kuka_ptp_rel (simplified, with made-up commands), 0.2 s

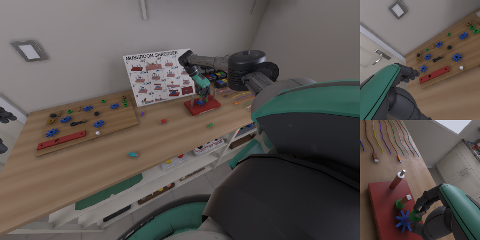R joints 86 47 -101 45 -102 108 -33, 477 -523 102, 1 -1 -100, -87 -50 0, 19, tips 16 29 124, 24 64 126, 6 62 125, -10 44 56, -22 42 51. L joints 53 41 -30 118 44 -104 42, 486 189 279, 0 0 -100, -100 0 0, 96, tips 15 12 123, 21 -106 124, 4 -106 125, -13 -107 122, -28 -104 102. Torso joints 352. Base. Head -37 46. Camera 79 -49 529, 53 -42 -74, -60 -80 2

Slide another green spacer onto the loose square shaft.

R: PTP_REL {A1 -1.22, A2 -0.71, A3 -0.18, A4 -0.87, A5 -0.23, A6 -1.35, A7 0.01}
R: GRIP(4.4)
L: PTP_REL {A1 0.01, A2 -0.02, A3 -0.02, A4 -0.06, A5 -0.01, A6 0.03, A7 -0.03}
